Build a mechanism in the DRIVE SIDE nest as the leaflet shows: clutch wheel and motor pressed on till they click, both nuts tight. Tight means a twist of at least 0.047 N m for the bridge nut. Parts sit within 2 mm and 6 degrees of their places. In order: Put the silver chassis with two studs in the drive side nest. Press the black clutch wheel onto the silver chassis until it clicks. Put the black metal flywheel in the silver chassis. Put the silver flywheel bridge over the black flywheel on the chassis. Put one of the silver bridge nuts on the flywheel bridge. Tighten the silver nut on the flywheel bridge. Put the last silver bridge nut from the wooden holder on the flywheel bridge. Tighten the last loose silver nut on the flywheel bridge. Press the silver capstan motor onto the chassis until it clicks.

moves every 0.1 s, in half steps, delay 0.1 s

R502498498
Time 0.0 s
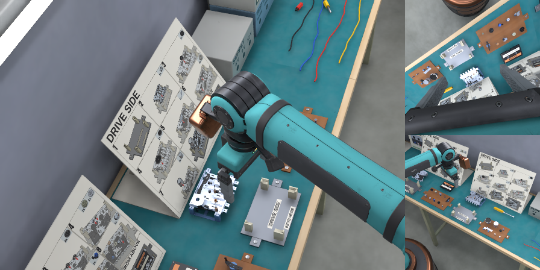C552 R496743404500600500437500423110

R497506505500508500500
R491518514500518500500
R483532526500530500500
R477542534500540500500
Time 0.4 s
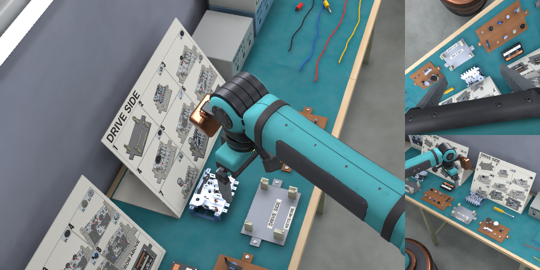C552 R495745405500600500432500426110

R476548536500546500500
R472552539500548500500
R472552539500548500500
R473552541502548500500
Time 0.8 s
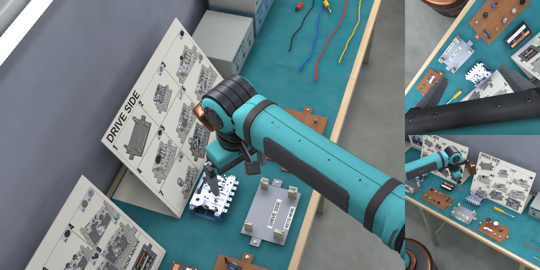C552 R491753412500600499416500446110

R473552541502550500500
R473552541502550502500
R472552539500548502500
R472552539500548500500
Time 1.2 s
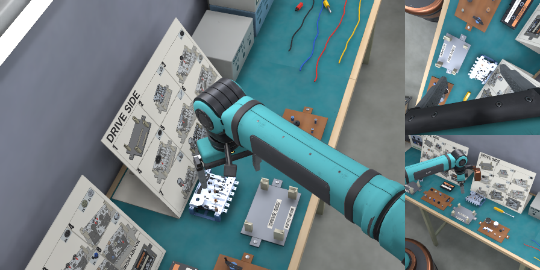C552 R485763420500600500403500475110

R473552541500548500500
R473552541502550500500
R474552541502550500500
R474552539502548500500
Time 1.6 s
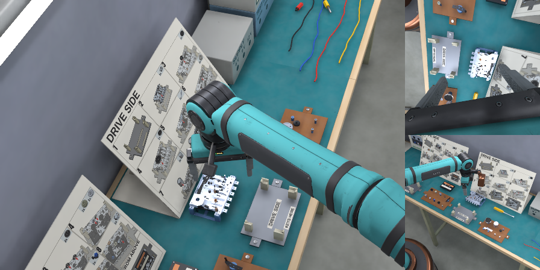C552 R481771426500600500400500499110

R476552536500548500500
R477554534500548500500
R480562529500542500500
R483574524500528500500
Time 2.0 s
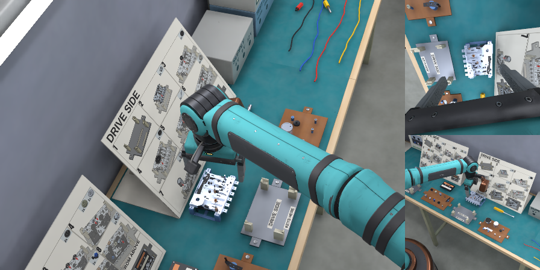C552 R477780432500600500404501527110

R488572517500516500500
R494558510
R498538502
R500518498502500502500
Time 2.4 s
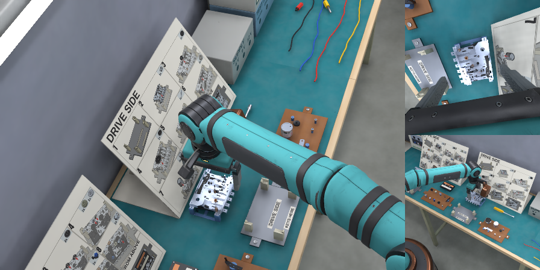C552 R475792435501600499407501536110

R500508498
hold
hold
hold
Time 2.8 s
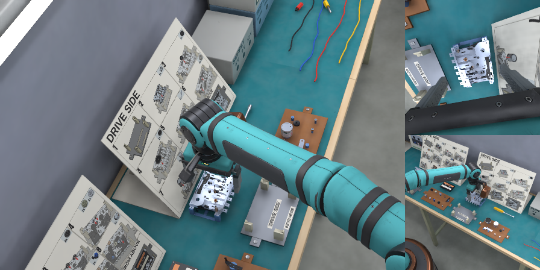C552 R475794435500600500407500536110

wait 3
R502496498
hold
R502494498
R502496498
hold
hold
R502514498
R500532498
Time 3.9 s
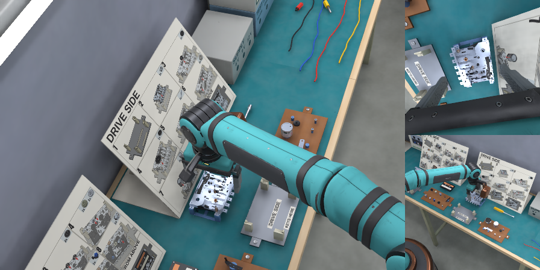C552 R475793435500600500407500536110

R500550498
R500554500
R500548500
R502538500
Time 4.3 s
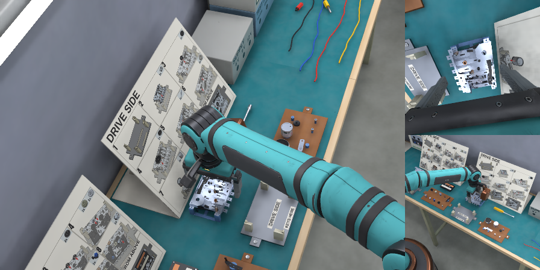C552 R475800435500600500407500536110

R502522498
hold
hold
hold
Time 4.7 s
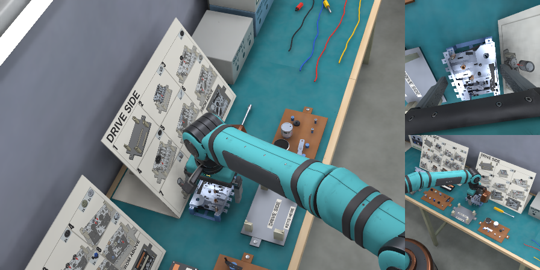C552 R475805435500600500407500536110

R500498498500500500475
hold
hold
hold
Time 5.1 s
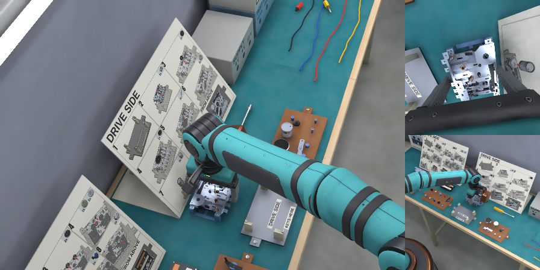C552 R475805435500600500407500536093

hold
R502496498500500500492
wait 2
R502478500
R506456499
R522428491
R548414479
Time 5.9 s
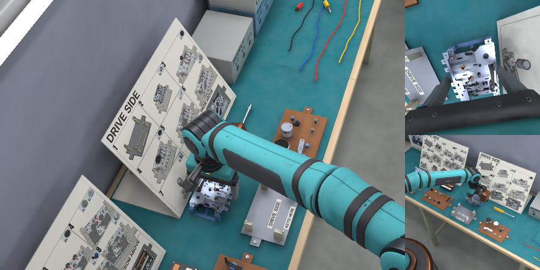C552 R475802435500600500407500536093

R582430465
R611458454
R626482449
R632496447
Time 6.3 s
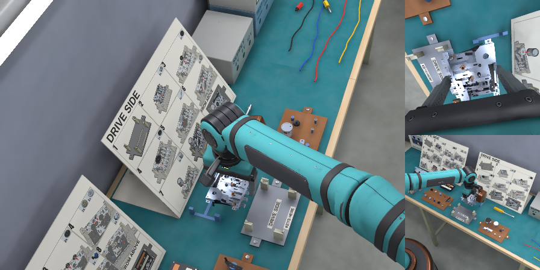C552 R491792428499600500407499536093

R620512450
R601528458
R567538472
R535536484
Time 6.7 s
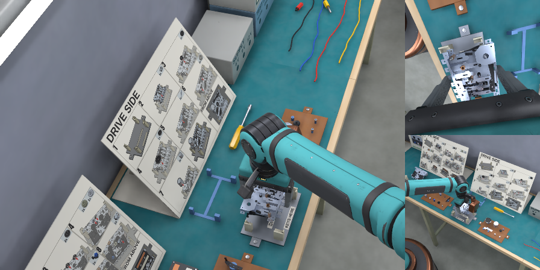C552 R507794422499600500407499536093

R513524493
R503514497
hold
hold
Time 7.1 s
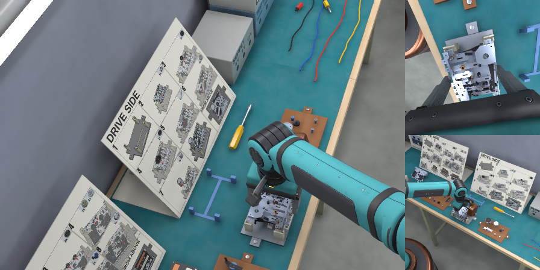C552 R510799421500600500407500536093

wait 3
R502506498
R502514498
R500520500
R500520500
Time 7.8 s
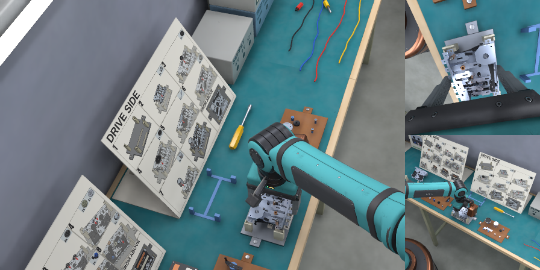C552 R510800421500600500407500536093

hold
R502504498
hold
hold
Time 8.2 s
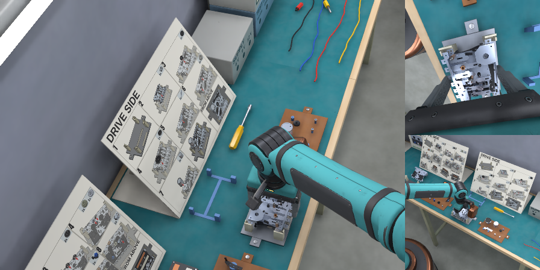C552 R510803421500600500407500536093

R502498498500500500514
R502498498500500500510
hold
hold
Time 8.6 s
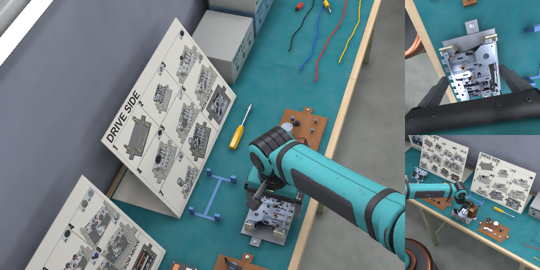C552 R510803421500600500407500536103

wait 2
R500480498
R500460502500498500500
R506440519500490500500
R513436540500482500500
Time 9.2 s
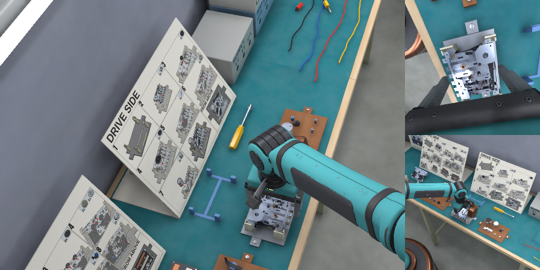C552 R510801421500600500407500536103

R523450575500478500500
R532472603500478500460
R539490624500480500460
R542498630500482500460
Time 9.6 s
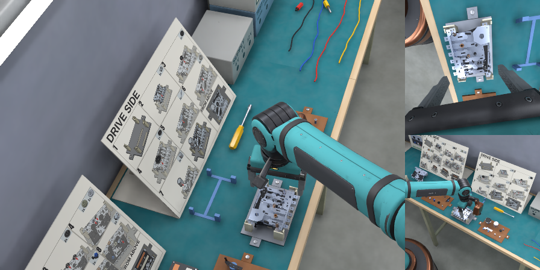C552 R513792431500600500403500526097

R543498632500482500460
R543496632500484500472
R543498632502484500500
R543498632502484500500
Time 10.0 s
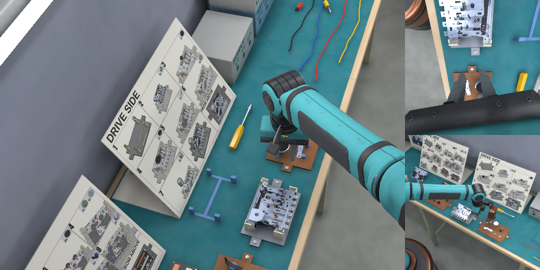C552 R519792453500600499401500516029

R543498632502482500500
R540500630502482500500
R537512617502480500500
R531524598502480500500
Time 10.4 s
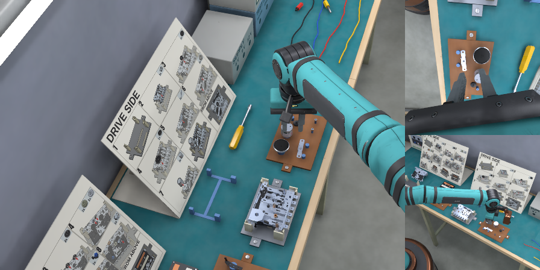C552 R527793478500600499400500504029

R521532563502482500500
R512530532502486500500
R504520509
R500510500
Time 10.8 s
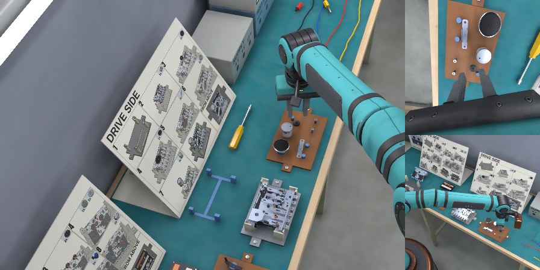C552 R530798488500600500400500495029

R500504498500498500500
hold
hold
hold
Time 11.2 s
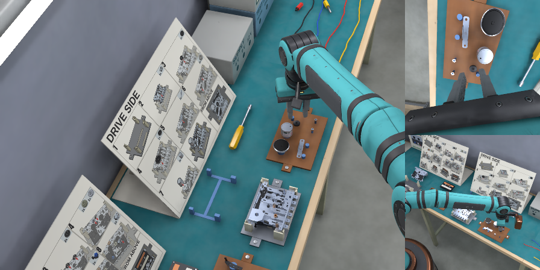C552 R530799489500600500400500493029

hold
R500512498
R500526498
R500542498
R500546498
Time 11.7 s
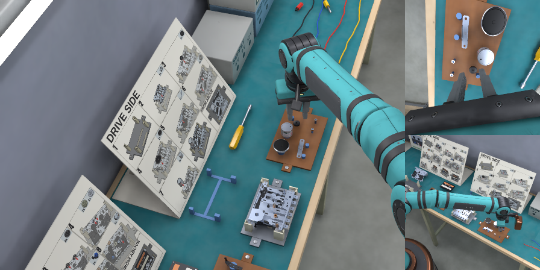C552 R530802489500600500400500493029

R500540498
R500528498
hold
hold
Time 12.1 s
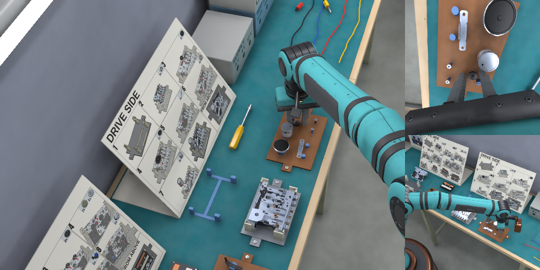C552 R530808489500600500400500493029

R502500498
R502498498502500500485
hold
hold
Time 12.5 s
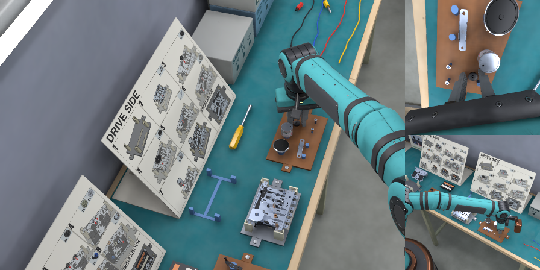C552 R530809489500600500400500493017

R500496498500500500500
hold
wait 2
R500478498
R499458496500496500500
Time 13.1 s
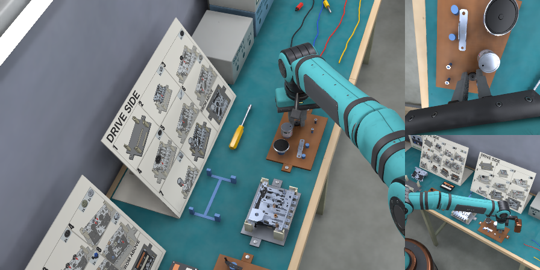C552 R530809489500600500400500493017

R497430486500486500500
R493414477500476500500
R489418461500466500500
R484438450500458500500
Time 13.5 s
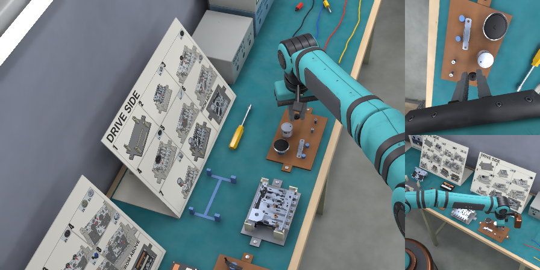C552 R529797486500600500402500482017

R479460437500454500500
R475478426500452500500
R472488416500452500500
R471494410500452502500
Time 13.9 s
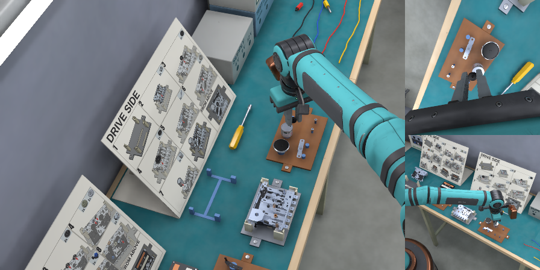C552 R525792475500600500410500457017

R471496408500452502500
R471498408498452500500
R470496406498450500500
R471496408498450500500
